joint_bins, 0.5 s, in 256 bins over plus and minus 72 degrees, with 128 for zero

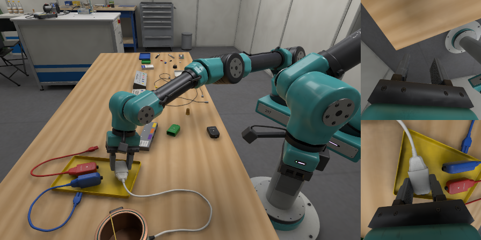R joints -4 79 24 -10 58 107, 922 -189 840, 32 21 -92, 93 -26 26, 39. L joints -12 40 93 -26 52 146, 678 190 970, 4 0 -100, -89 -46 -3, 48. Camera 1054 299 1324, -50 -67 -55, -81 59 2

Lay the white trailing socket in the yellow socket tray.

128 130 127 128 127 128 145 128 128 128 128 128 128 130
